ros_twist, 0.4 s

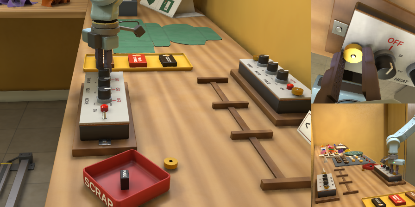R 567 127 80, 0 1 -100, 58 -82 0, 25. Camera 571 -777 398, 12 90 -42, 99 -12 3

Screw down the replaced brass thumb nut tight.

twist: {linear: {x: 0.013, y: 0.031, z: 0.011}, angular: {x: -0.01, y: -0.02, z: 2.22}}
gripper: {position: 0.040}
